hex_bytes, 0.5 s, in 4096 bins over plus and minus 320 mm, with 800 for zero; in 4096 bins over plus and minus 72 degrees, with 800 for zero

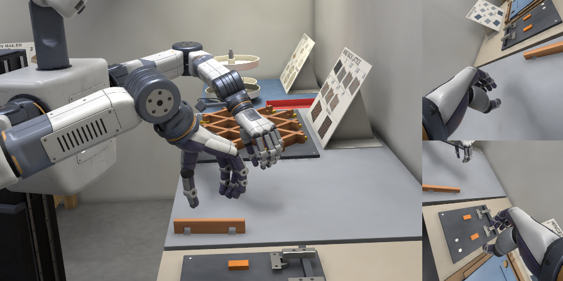R -24 374 897, 0 100 0, 80 0 60, 50, tips 15 14 125, 21 79 126, 4 79 125, -12 80 122, -27 82 109. L 96 491 1366, 16 98 -8, -48 15 86, 28, tips 15 -25 125, 21 -67 125, 4 -68 125, -13 -68 122, -27 -71 109. Base. Camera 598, -2 30 95, 100 6 0

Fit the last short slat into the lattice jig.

80080080080080080079A800800800800800800800800800800800800800800800B286C98158F4815B21B74800800800800800800800800800800800800800800800800800800
